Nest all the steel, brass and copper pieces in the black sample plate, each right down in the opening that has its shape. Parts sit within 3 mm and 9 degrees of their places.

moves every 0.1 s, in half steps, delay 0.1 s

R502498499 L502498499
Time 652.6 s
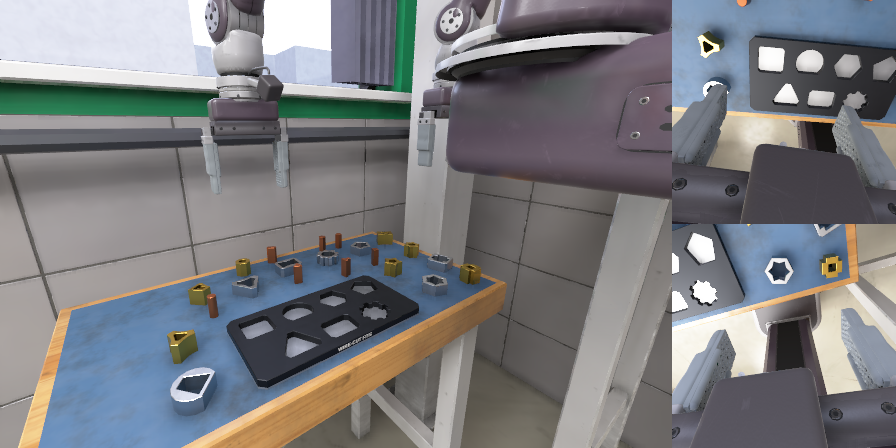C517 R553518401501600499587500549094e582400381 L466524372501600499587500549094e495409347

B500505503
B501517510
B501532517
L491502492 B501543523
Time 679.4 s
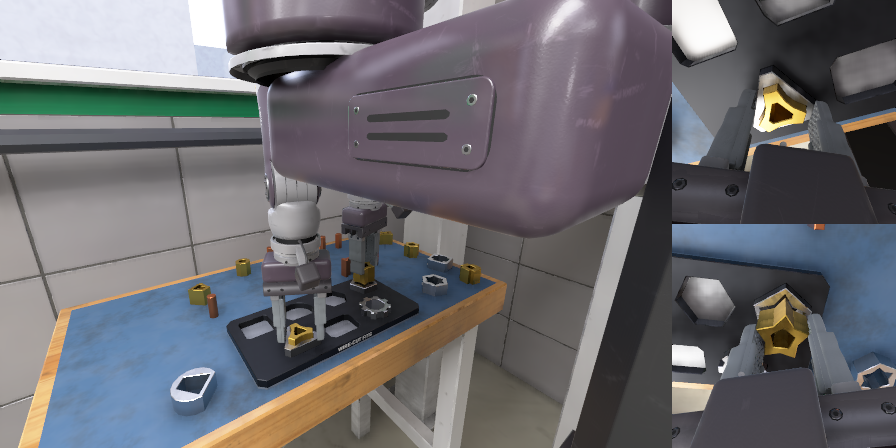C517 R514570395500600500561500579041e530445388 L486577350501600498600499509048e478455377

R499508498
R501508497
R502508499
R502508499
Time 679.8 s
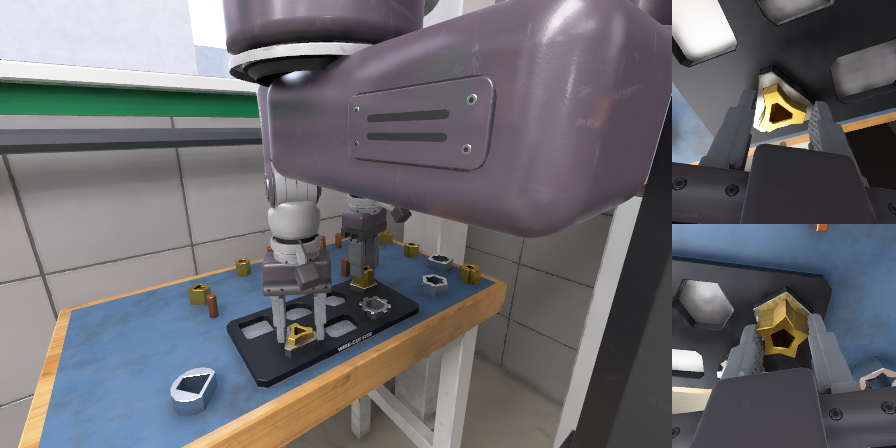C517 R514573395501600500561500579041e529447388 L486577350501600498600499509048e478455377

R499508498
R499508498
R502510499
R502508499
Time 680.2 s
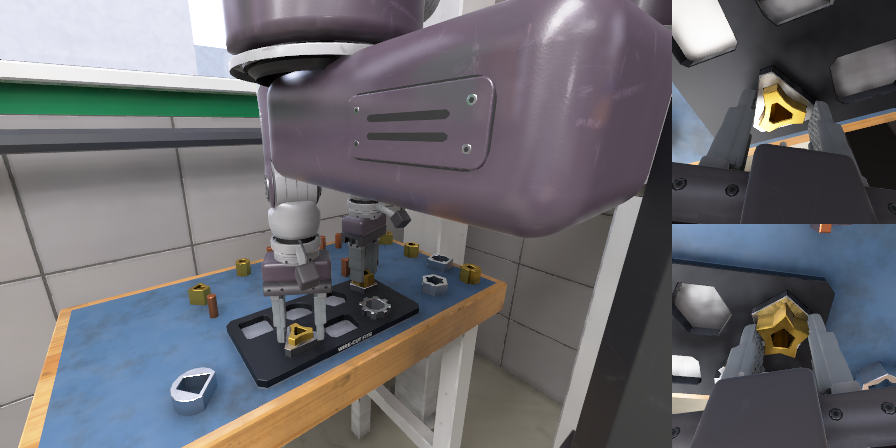C517 R514575395501600500561500579041e528449388 L486577350501600498600499509048e478455377

R502508499
R501508497
R499504498
hold
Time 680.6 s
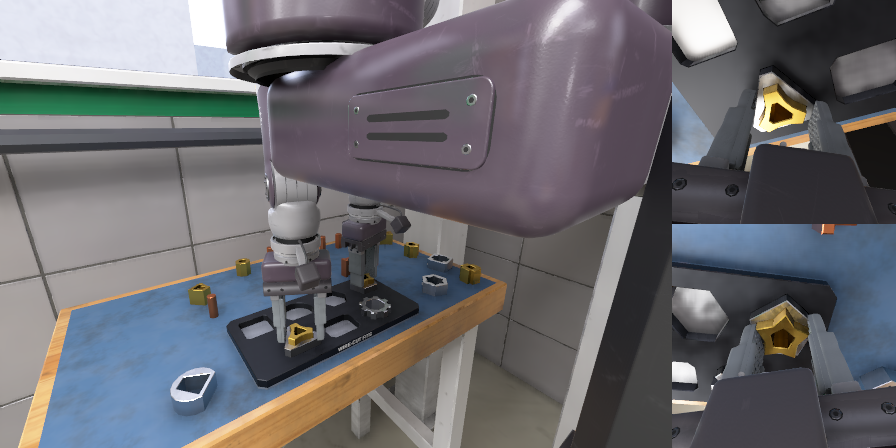C517 R514577395501600500561500579041e528451389 L486577350501600498600499509048e478455377

hold
R502500499500500500513 L502500499500500500516
hold
hold
hold
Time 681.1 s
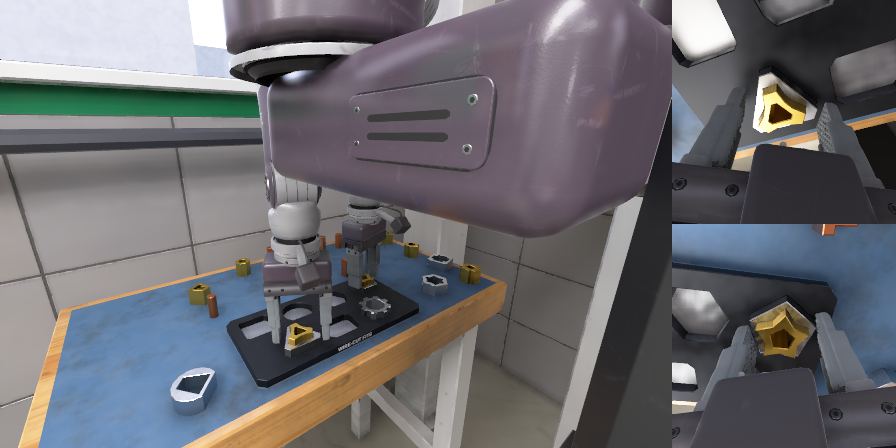C517 R514577395500600500561500579054e528452389 L486577350501600498600499509064e478455377

R503496497 L499494498
R510482499498498501500 L494480494500502500500
R523468501496496501500 L482468485500504500500
R558472502498500501500 L451472468
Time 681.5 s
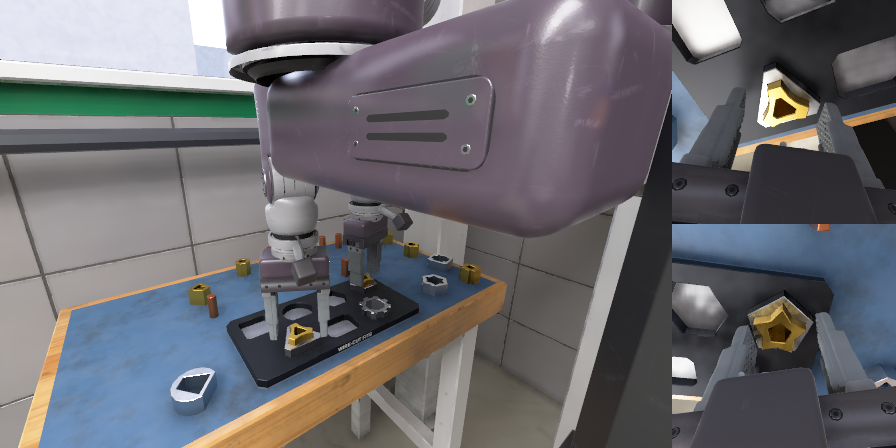C517 R516575395500600499560501580054e529450389 L485574350501600498600499508064e477454376

R590484504502504499512 L422484448503502501500
R605494506503510497500 L409494440
R609500506505514496500 L406500438501502502500
R607506505505512496500 L409506440499506503500
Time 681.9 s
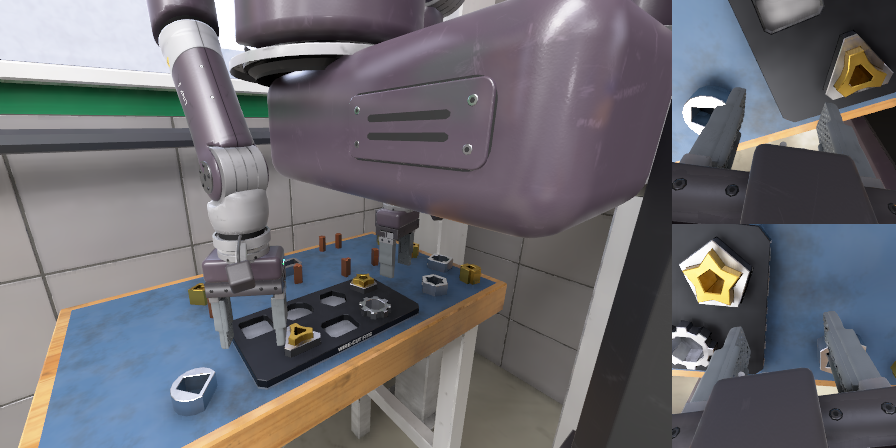C517 R534572397501600499564500577066e540445391 L469572339502600500600498506064e452450361

R597510502503506495500 L419510445499510503500
R570516500499502498500e509520565 L443514462499512503500
R539518498499500503500e502524558 L470516480499510503500
R518514498499498503500e503518528 L487512494499506503500
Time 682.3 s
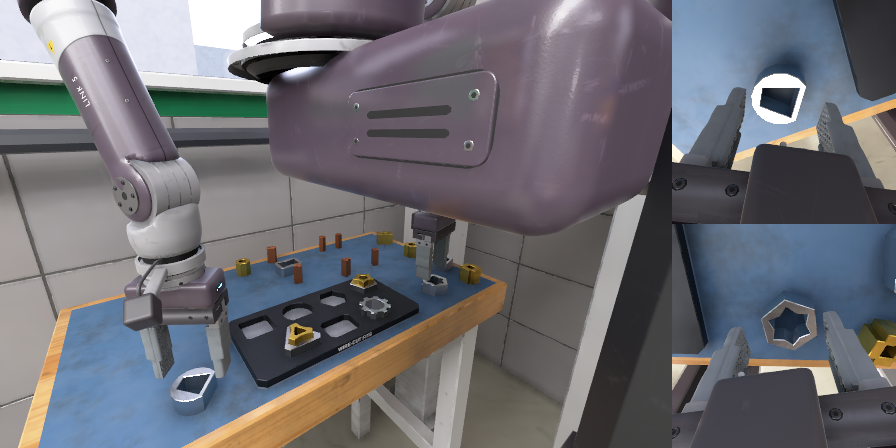C517 R551574397501600500567499575066e546447403 L454574329501600501600499499064e435450338

Re502506506
hold
hold
L502512499
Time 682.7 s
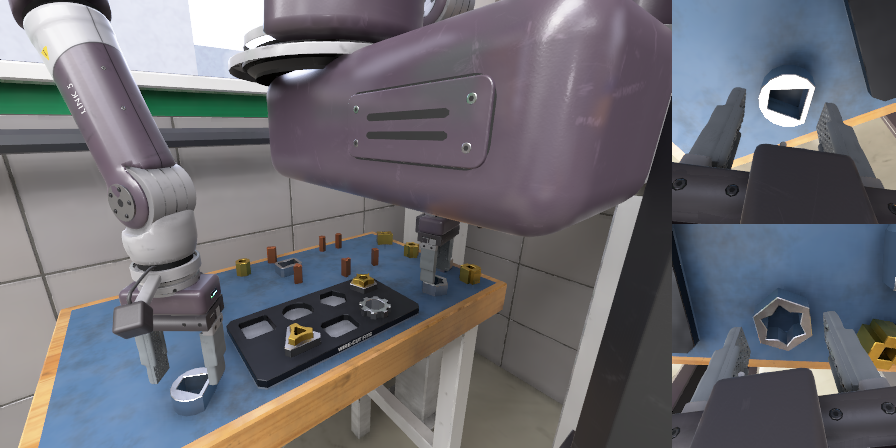C517 R552576397500600499566500575066e547449406 L453575329501600500600499497064e434451337

L503522501
L502522499
L502518499498500501492
L502510499
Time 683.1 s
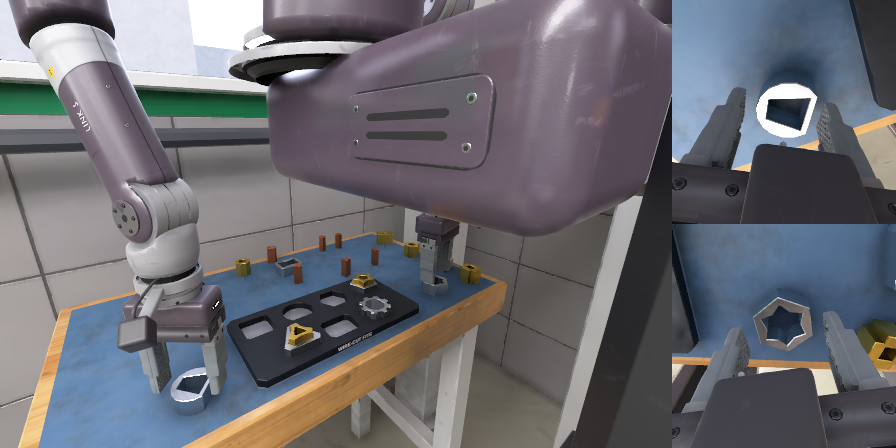C517 R552576398501600499566500575066e547449406 L453580329501600500600499497063e434455338

hold
hold
L501498497500500500460
L501498497500500500460
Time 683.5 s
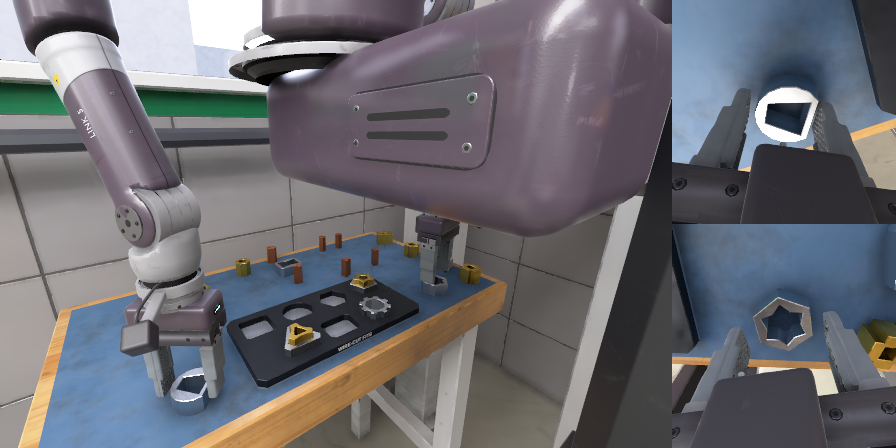C517 R552576398501600499566500575066e547449406 L453581329501600499600499497047e434457338

L502498499500500500490
L502498499500500500490
L502496499500500500490
L505480503500502500500
L509462510500508500500
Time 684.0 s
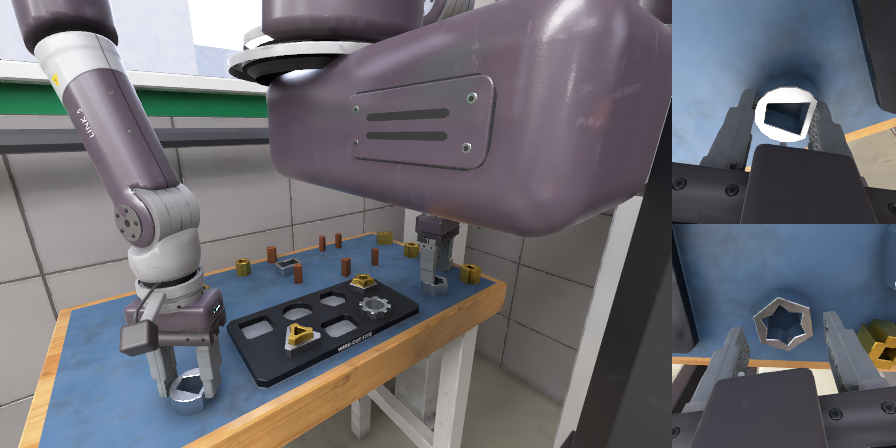C517 R552576398501600499566500575066e547449406 L453580329501600499600499497047e434457338

L526456534502524499500
L540458558502542499500
L550472574500552500500
L555488579500556500500
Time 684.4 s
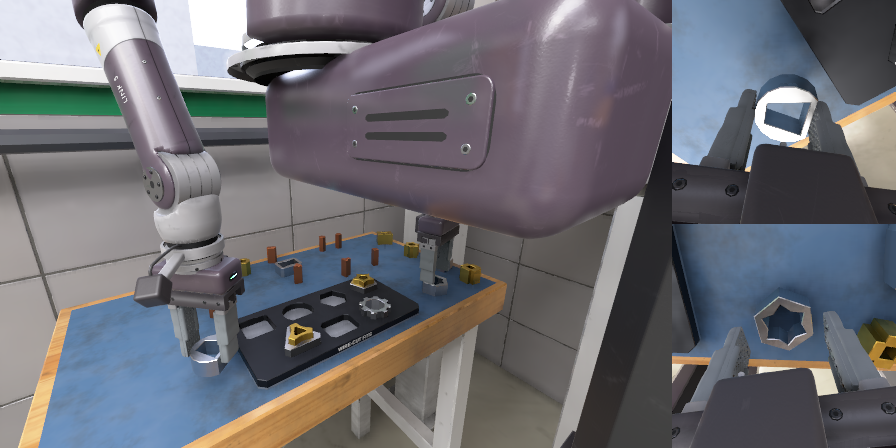C517 R552576397501600500566500575066e547449406 L459572338500600499597499475047e441448348

L556496581502556499500
L553498579502552499500
L553498577501548497500
L553500577501544497500
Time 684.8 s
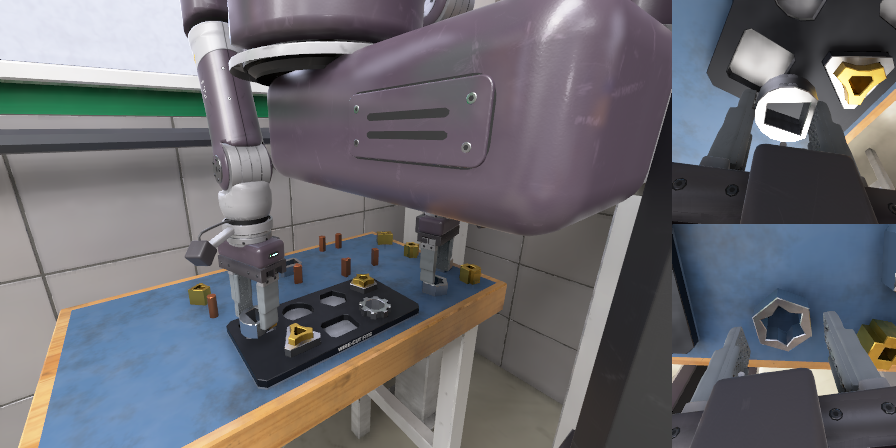C517 R552576398501600499566500575066e547449406 L470571355500600499579499439047e460446368

L552506575502540499500
L548512570502534499500
L531516551502522499500
L517518526502512499500
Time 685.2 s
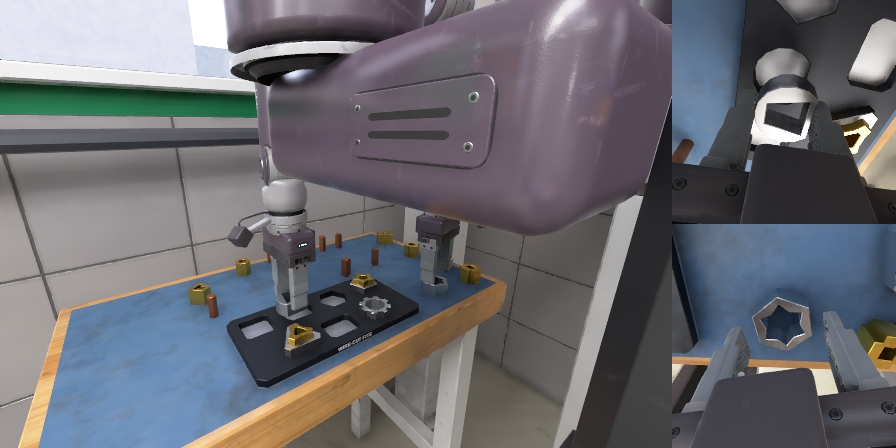C517 R553576398501600499566500575066e547449406 L481574372500600499559499419047e479447378

hold
L501502502500502500500
L499498498
hold
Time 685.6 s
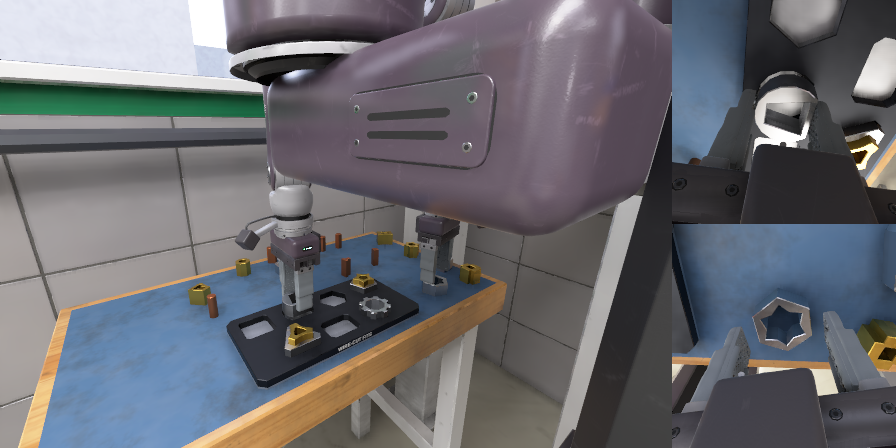C517 R552576398501600499566500575066e547449406 L481576373500600499557499418047e480449379

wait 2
R499500498 L502498499
R499502498500502500500 L502502499
R499506498 L502504499
R500508500 L499506498
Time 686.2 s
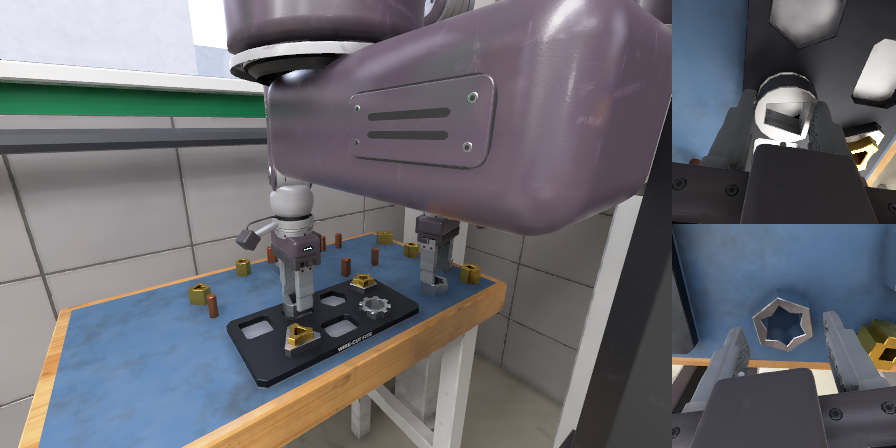C517 R552576398501600499566500575066e547449406 L481576373500600499557499418047e481449379

R502510499 L499506498
R501510497 L501506497
R501510497 L502508499
R501510497 L502508499
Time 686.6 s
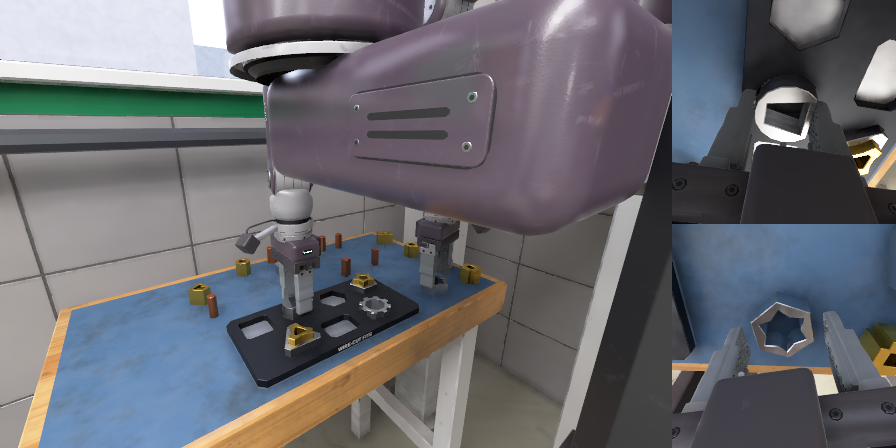C517 R552579398501600499567500574066e546453407 L481578373499600499557499418047e481452380

R501510497 L502508499
R501508497 L502506499
hold
hold
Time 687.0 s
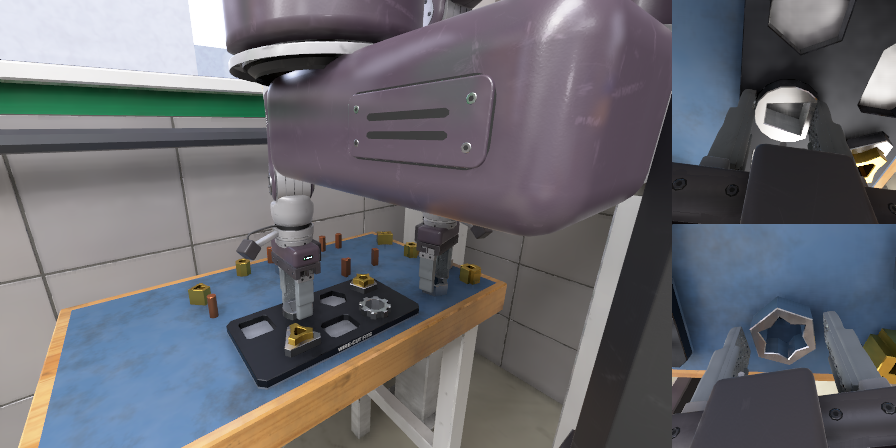C517 R552581398501600499567500574066e546454407 L481580373500600499557499418047e480453380

hold
L501498497
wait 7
R500498500500500500460 L501498497500500500513
R500498500500500500460
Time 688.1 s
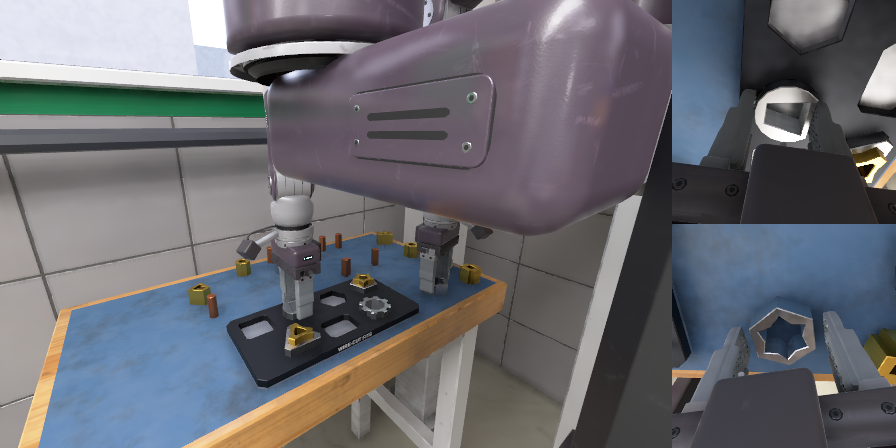C517 R553581397501600499567500574066e546454407 L481580373500600499557499418047e480453380

R499500498500500500460
R501500497500500500490
R499496498500500500490 L500498500
R497480497502502499490 L498482501501498497500
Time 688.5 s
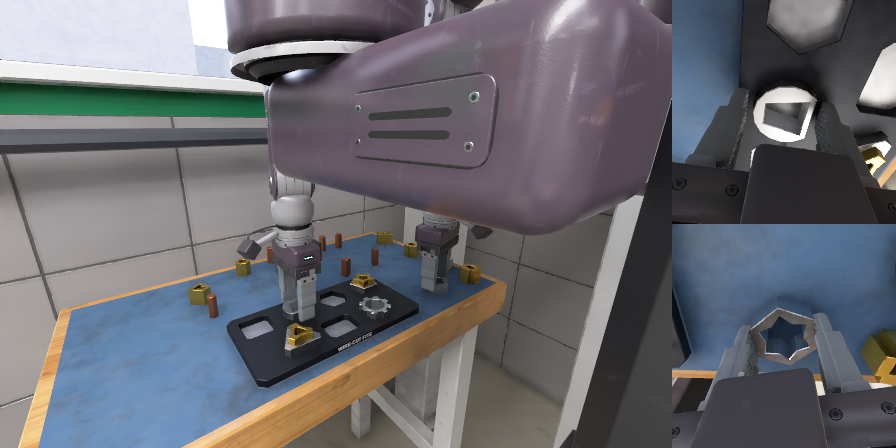C517 R553581397500600499567501574050e546454407 L481580373500600499557499418060e480453380

R491458497502500499500 L494464502503496495500
R465446488499490503500 L472460505501486496500
R432446480495478504500 L447468513501474497488
R410462475495472504500 L428480519500468500500
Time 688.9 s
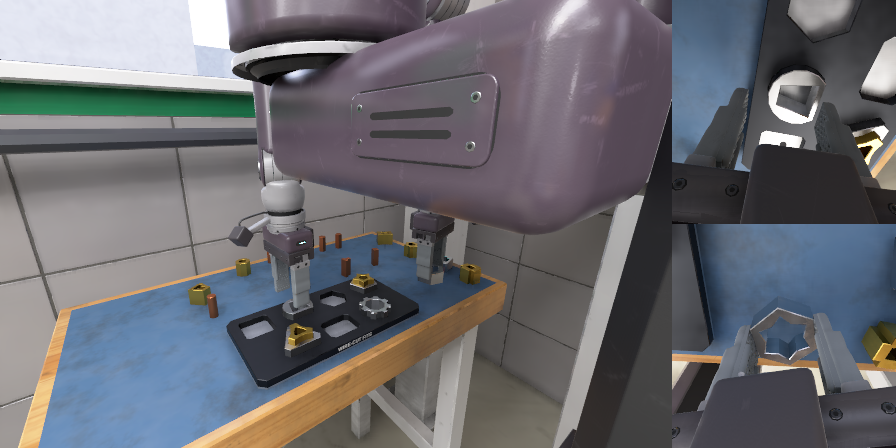C517 R547572396500600499563501577050e544447404 L478573375502600500563498422060e477447378

R399482474497470503500 L416490521499468503500
R399494474500474500500 L411496523497470505500
R399498474502480499500 L406496527496470506500
R398500472504486499500 L406496527496472508500
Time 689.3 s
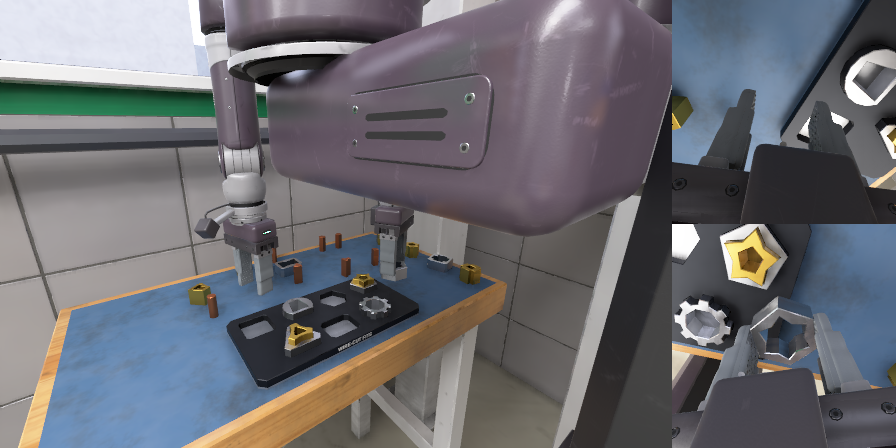C517 R526569391501600498547501588050e530441392 L459572379501600499579499439048e464445374

R399502474504490499500 L404498527498472507500
R401512476504494501500 L408500526501472502500
R413522478504498501500 L416504527503476497500
R440528484501502502500 L439508520503482497500
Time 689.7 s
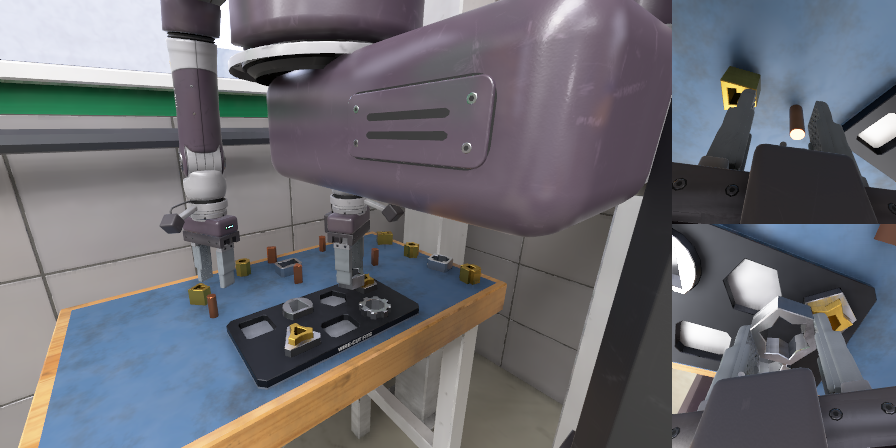C517 R505571386502600501541498591050e519444382 L439572385499600498590500457048e455448369

R470528491497504503500 L464508512502488499500
R491518497 L485504505
R502504499499500503500 L499500503501498502500
hold
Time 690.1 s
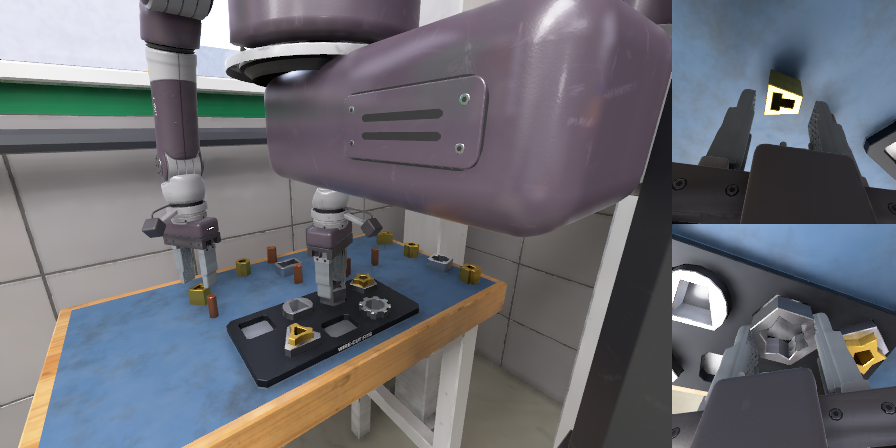C517 R498576384501600500543499590050e514450380 L431574387501600499593499464048e449452367

hold
hold
hold
R501498497
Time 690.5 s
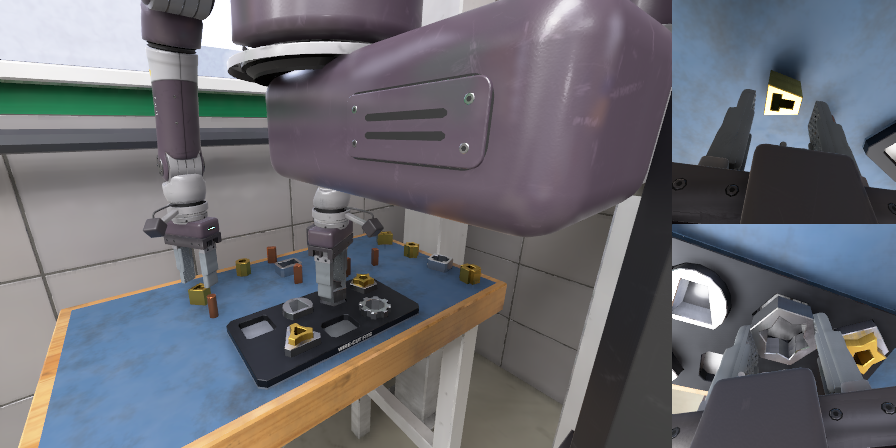C517 R498576384501600500543499590050e514450380 L431574388501600499593499464048e449452368

R501500497497500497500 L502502499
R501502497 L501506497
R501506497 L501508497
R502508499 L502508499
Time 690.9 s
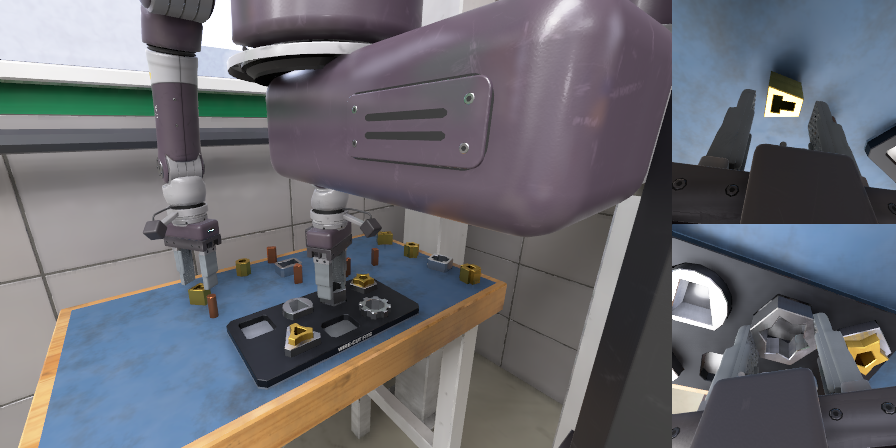C517 R498577383503600499543500590050e513452380 L431575387500600499593499464048e449453368

R502508499 L504508499
R500510500 L504510499
R500508500 L502510499
R500506500 L500508500
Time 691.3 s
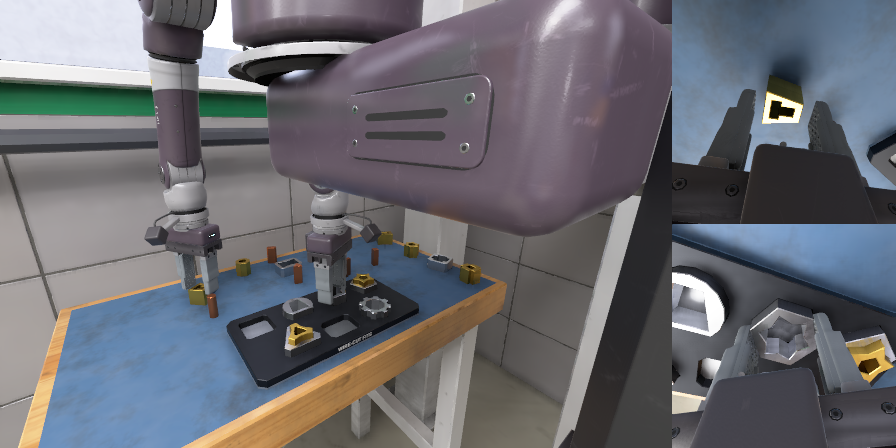C517 R498579384503600499543500590050e513453381 L431577387501600499593499464048e449455368

L502504499
hold
hold
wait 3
Re498500501 Le504502494
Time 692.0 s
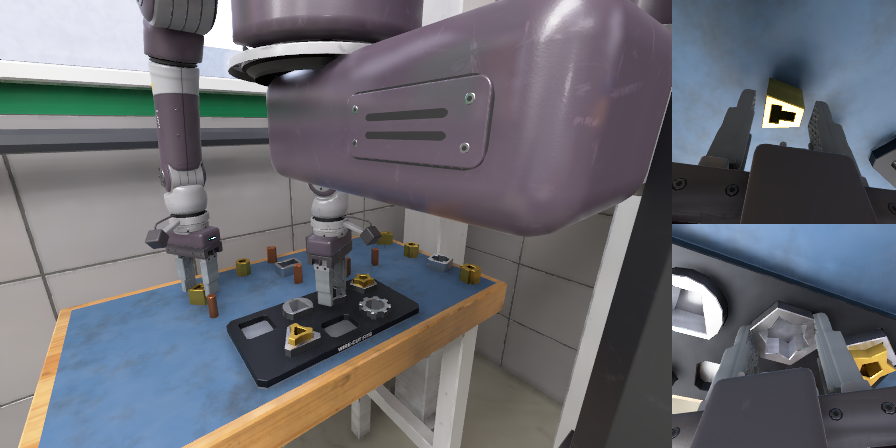C517 R498580384503600499543500590050e513454381 L431578388500600499593499464048e449456368

hold
L502496499
hold
hold
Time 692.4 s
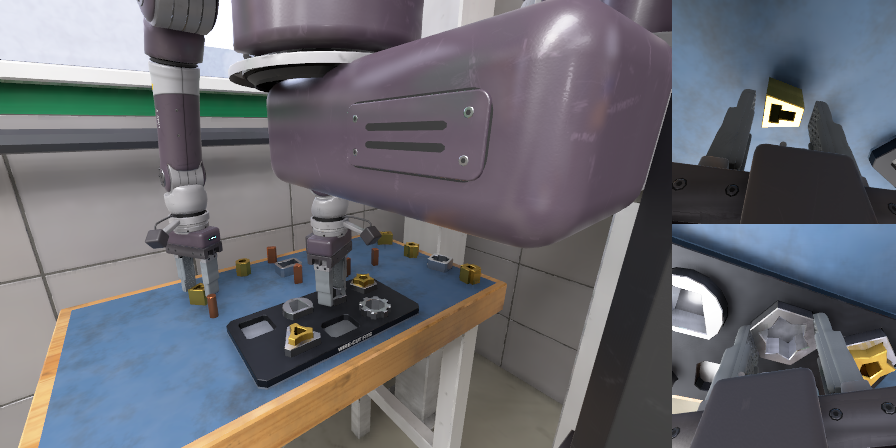C517 R498580384503600499543500590050e513454381 L431578387500600499593499464048e450457367

R500500500500500500513 L502498499502500499460
L502498499502500499460
L502498499500500500463
R504498499
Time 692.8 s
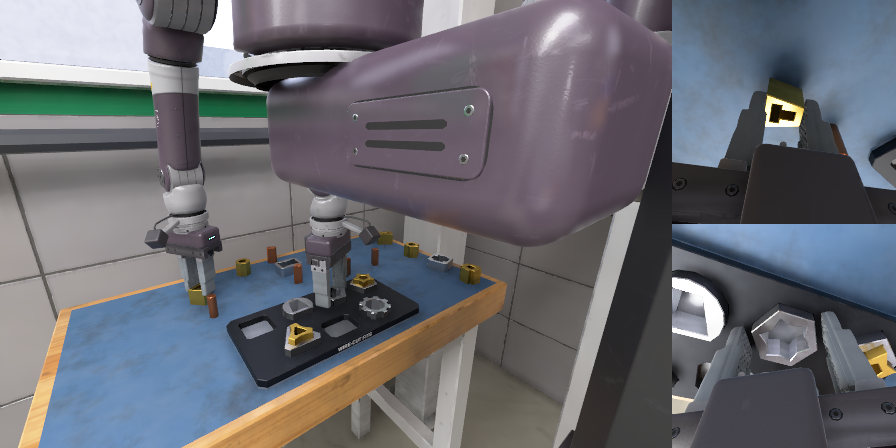C517 R498580384503600499542500591063e512455381 L431578388501600500593499464031e449456367

R504488499 L504492499501496502500
R504470501 L504480499501484502500
R504458520 L511468496500464500500
R507456553500506500500 L527462491500442500500
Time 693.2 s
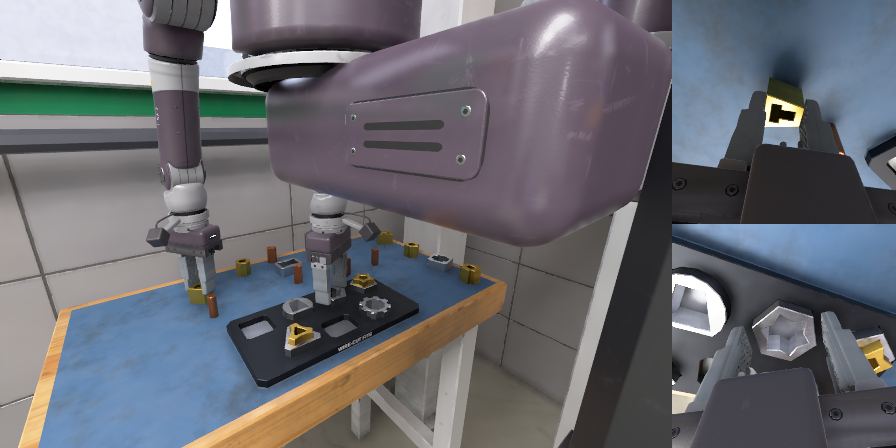C517 R498577384503600499543500590063e513452381 L431577387500600500595500469031e450455367

R507464580500512500471 L539464489498428501500
R506480595501514502500 L548472486497422503500
R506492601503512501500 L554482484497420505500
R508498601502512499500 L555490482500422506500
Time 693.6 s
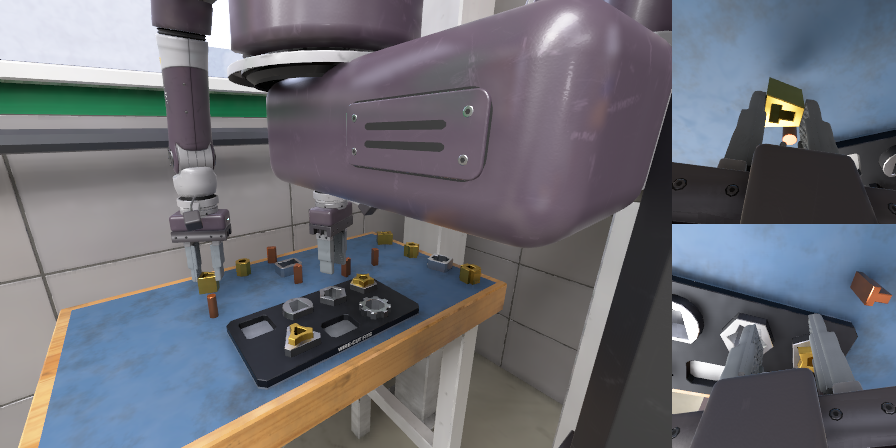C517 R498570399502600498549501587033e518446391 L439570385499600499598501519031e454447367

R507498599502512499500 L557494481499422504500
R507500599503510501500 L559496481503420501500
R506500601503508501500 L560496483504420501500
R508500601502506499500 L559498481504420501500
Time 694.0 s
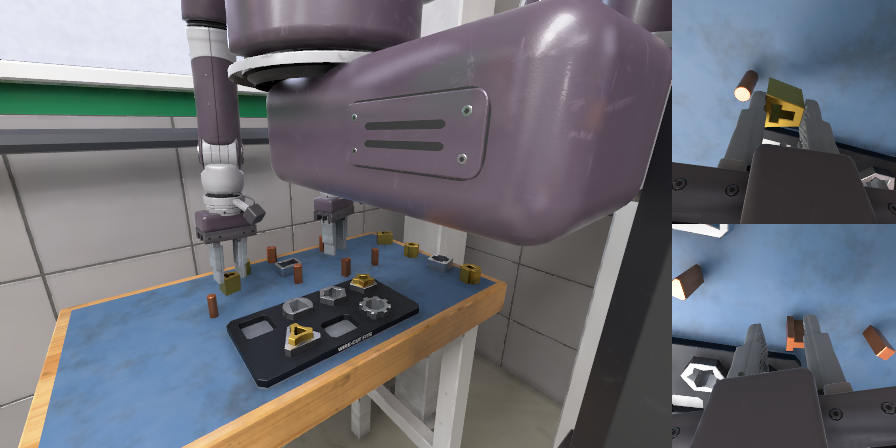C517 R499570420501600498556501583034e522449405 L450569382496600497571505570031e463444368

R505498599502504499500 L561498480503420501500
R505498599503502501500 L561498480504422501500
R507500599503502501500 L563498479504420501500
R506502595 L563500479504420501500
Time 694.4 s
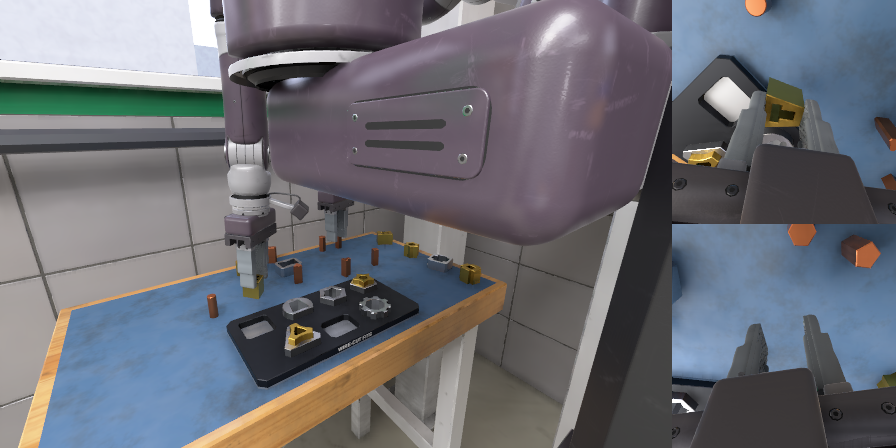C517 R500570442501600498559501581034e527454416 L463569378496600498520503598031e473443364

R505502580 L563500479504422499500
R504504556 L561502482504426499500
R502504531 L552502485503436497500
R500502513 L538504488504454492500
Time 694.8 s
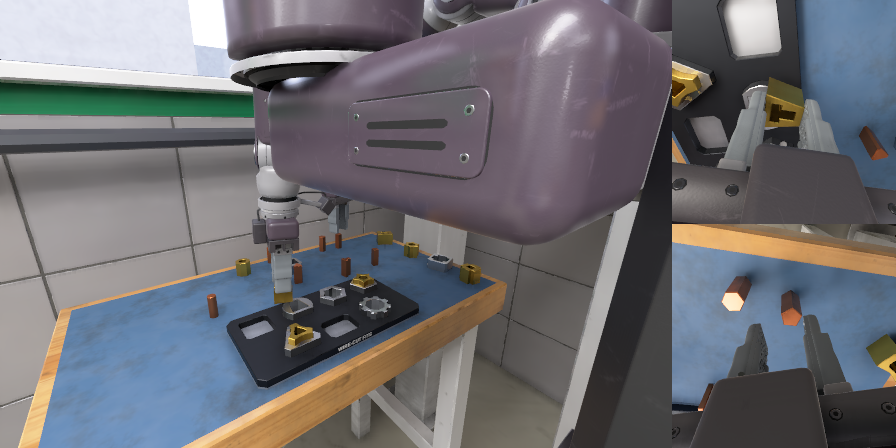C517 R501571459501600498559501581034e530462423 L476569374496600498463500593031e484444358

L523504493504472492500
hold
L501498497500496500500
hold
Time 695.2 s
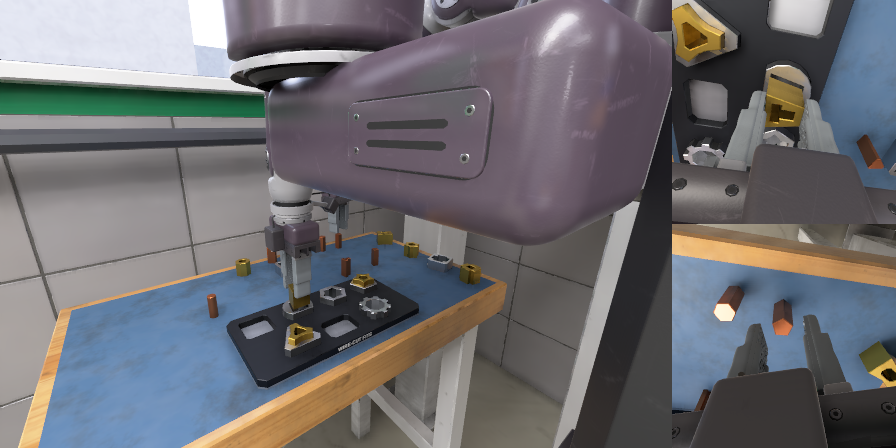C517 R501571461501600499559501581034e531463424 L482570372500600500443500582031e485444360

hold
L500498500
hold
R501502497501498502500 L498500501
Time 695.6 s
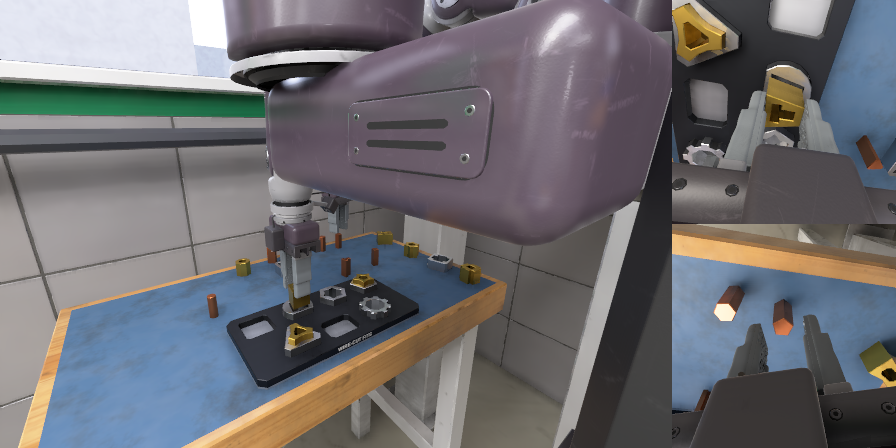C517 R501571461500600499559501581034e531463424 L482570372500600500442500582031e485444360

R501504496 L498504501
R501504496 L500506500
R501506497502500499500 L502508499502500499500
R502506499 L501508497
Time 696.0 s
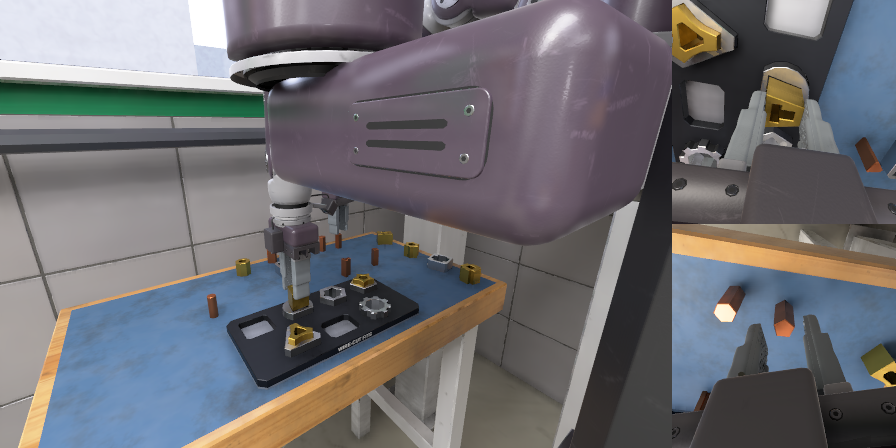C517 R501572461500600499558501581034e531464424 L481571373500600499442500582031e485445360

R501504497 L499510498
R499504498 L500510500
R499504498 L502508499
R500504500 L502508499
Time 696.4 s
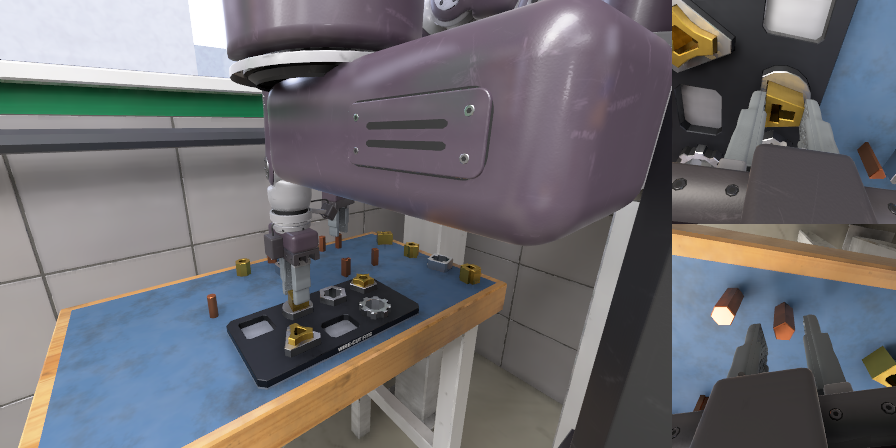C517 R501574460500600500558500581034e531465424 L481574373500600500442500582031e485448360

R502504499 L499510498
R501504497 L499508498
R501504497 L502508499
hold
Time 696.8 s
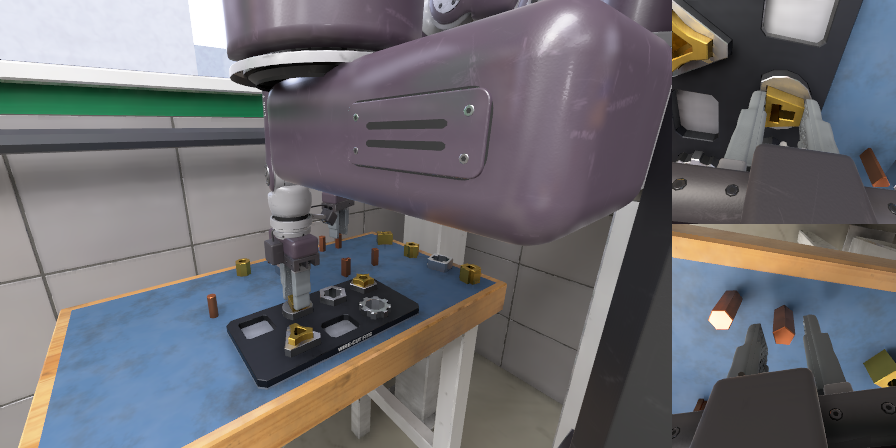C517 R501575461500600500558500581034e530466424 L481576373500600500442500582031e485450361

hold
hold
R501498497 L499498498
hold
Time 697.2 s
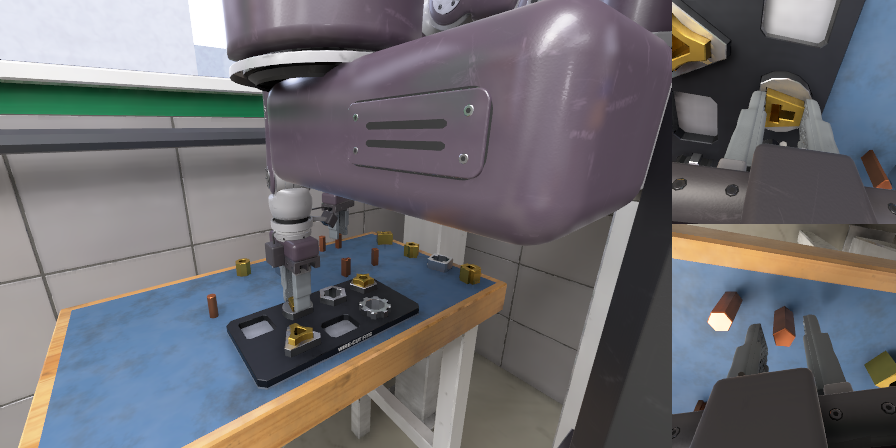C517 R501576461500600500558500581034e530467424 L481577373500600500442500582031e485451361

R501498497500500500466 L502500499500500500512
hold
hold
L499498498
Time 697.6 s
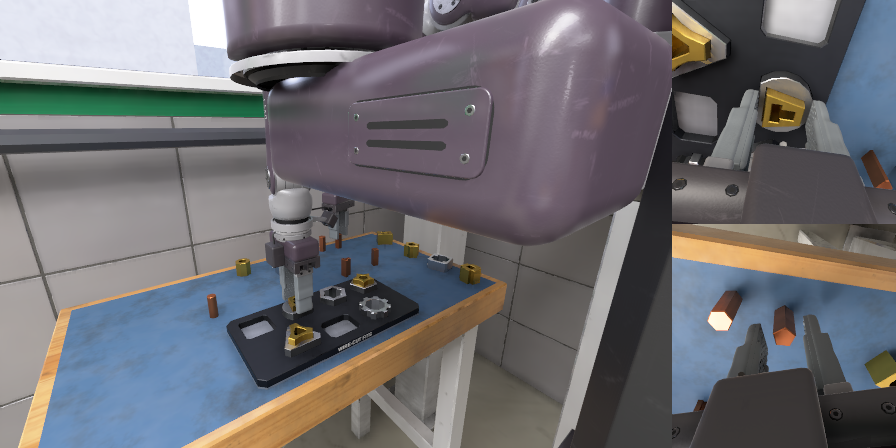C517 R501576460500600500558500581034e530467424 L481577373500600500442500582043e485451361

hold
hold
hold
R501480497500502500500 L497484503501502497500
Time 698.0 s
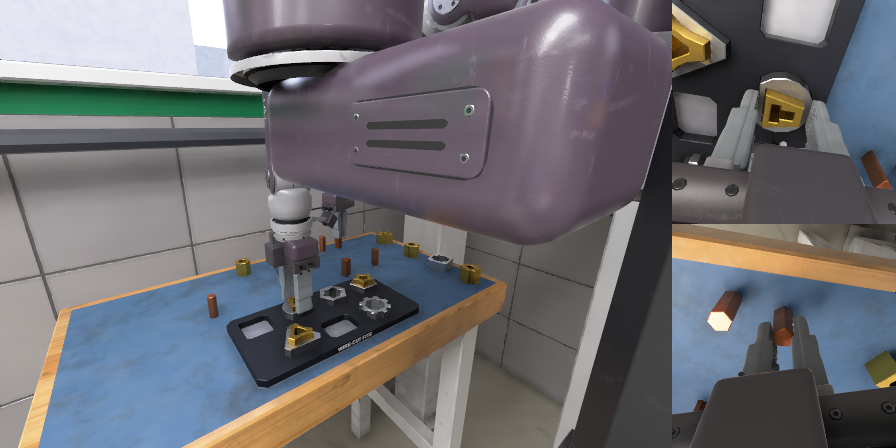C517 R501576461500600500558500581017e530467424 L481577373500600500442500582043e484451361

R502460493500506500500 L491466511501504496500
R506442468500510500500e499474498 L473466532501516496500e481480500
R512438439500510500500e505424469 L452478558501532497506e482492508
R515452417500510500500e498448482 L438488575501544502500e468512523
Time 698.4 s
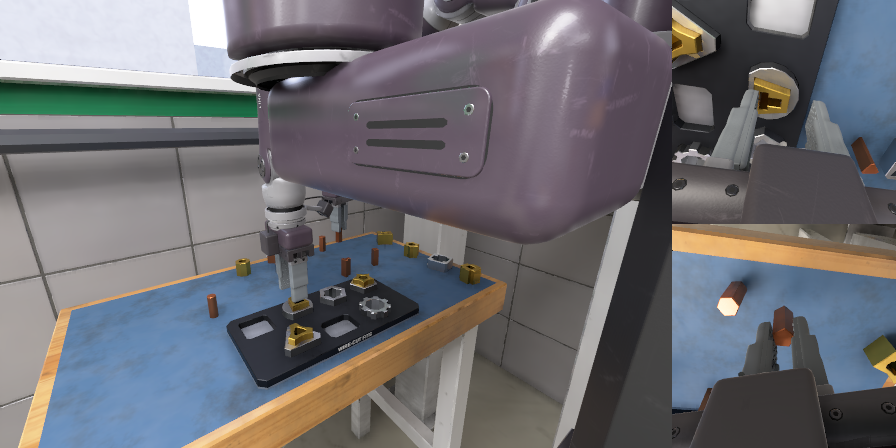C517 R502569458500600499562500579017e531460422 L478572376503600501447501585043e483447359

R518474401497508499500 L433496577500548506500
R520490394499506498500 L433500577500552506500
R520496394500504500500e489460459 L433498579499554504500e484518516
R522498394498502501500 L435498578501554502500e469542527
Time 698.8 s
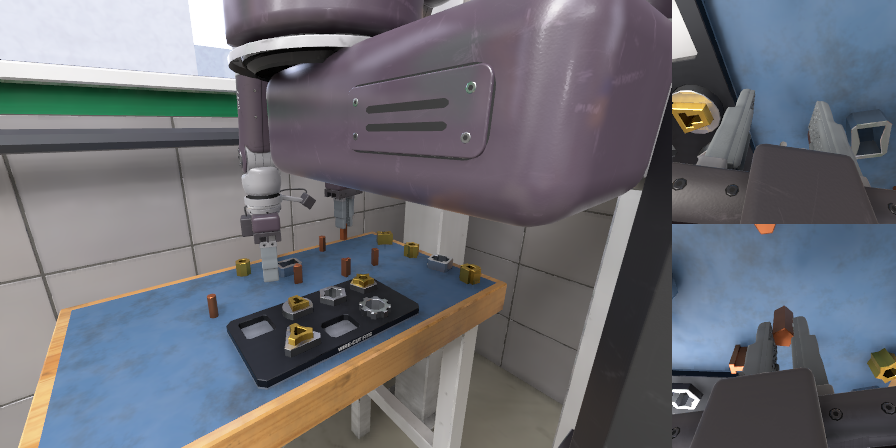C517 R505562439500600500567500575017e531445412 L464571393501600500480501598049e476451364

R522498394496502501500e496484474 L434500581500556500500e466544532
R520498394492500502500 L436502576500554500500
R519498393492496502500 L440504572501552502500
R519502397496492501500 L455508555503542501500
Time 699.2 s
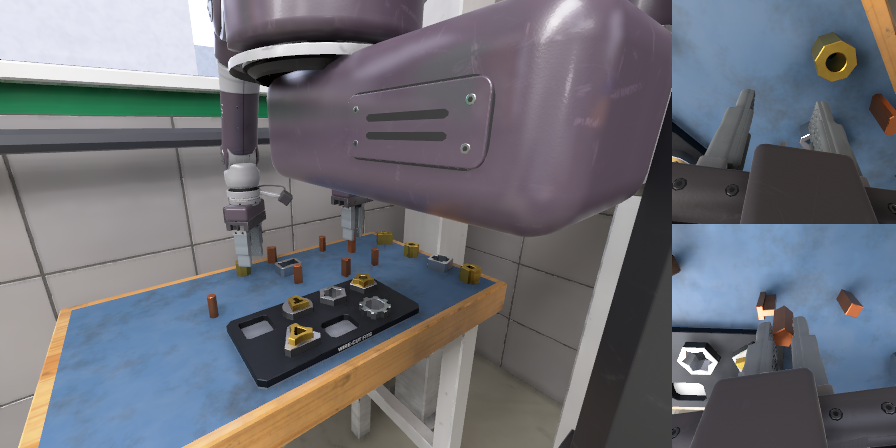C517 R510562417499600498568502574017e529439403 L450571411501600499521501598049e469461371

R519506403499490498500 L473510534503528501500
R516510425501490497500 L490508514503514501500
R512512452503490497500
R507508477 L501500502
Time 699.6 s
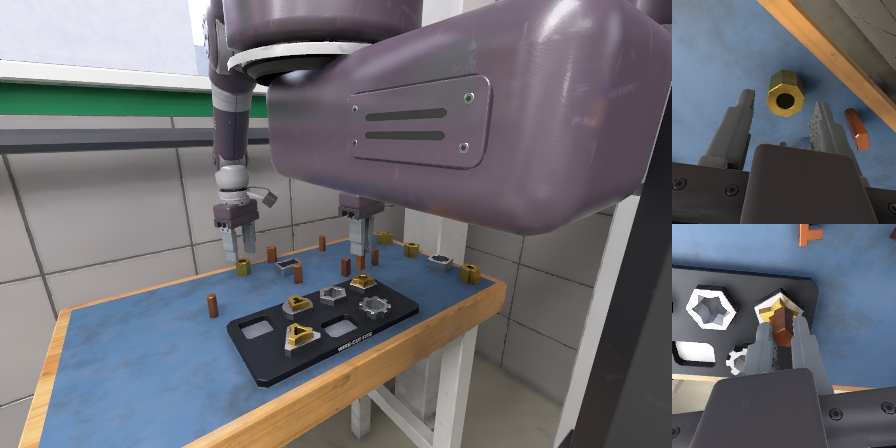C517 R514564396500600498562501578017e524438391 L443574419501600499543501590049e466470374

hold
R499500498 L502498499
hold
hold
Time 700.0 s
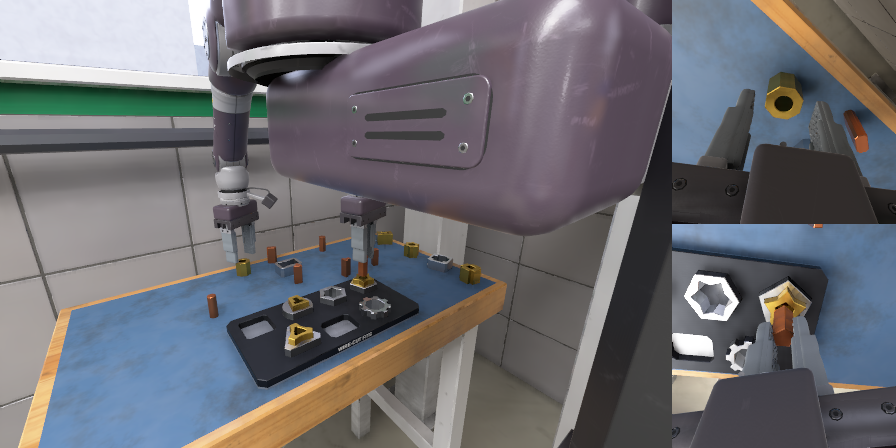C517 R514565395501600499561500579017e523438391 L443574419501600499542500591049e466470374

hold
R502498499
R504502501503500501500 L502502499500502500500
R504504501 L502504499
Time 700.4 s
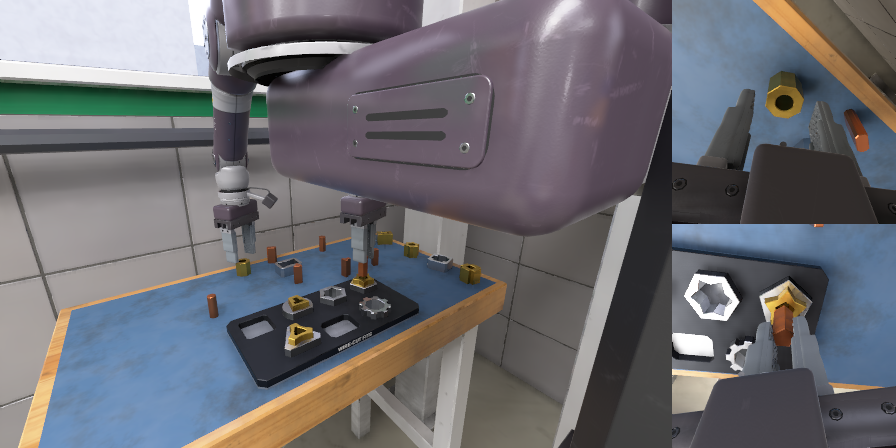C517 R514565395500600499561500579017e523438391 L443574419501600499543500590049e466470374

R502508499 L502504499
R502508499 L502504499501500502500
R502510499 L501504497
R502510499 L501502497
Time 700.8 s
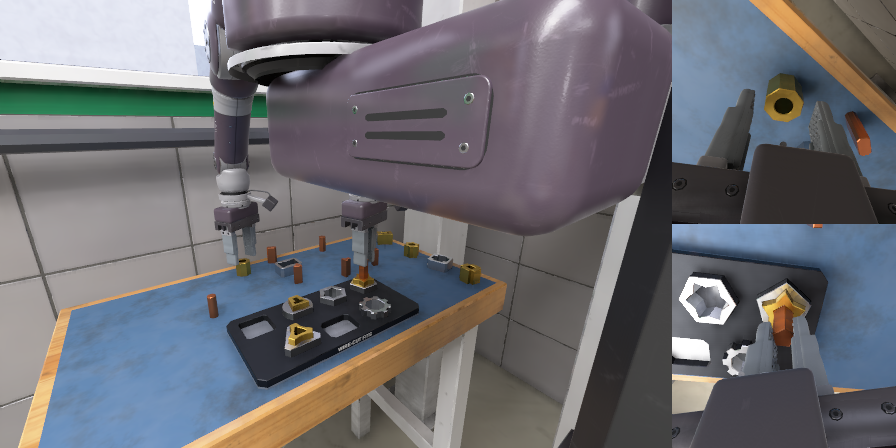C517 R514567395500600500561500579017e522440391 L443575419500600499543501590049e466471374

R502510499 L502502499
R502508499 L502502499
R502508499 L501502497
R502510499 L501504497
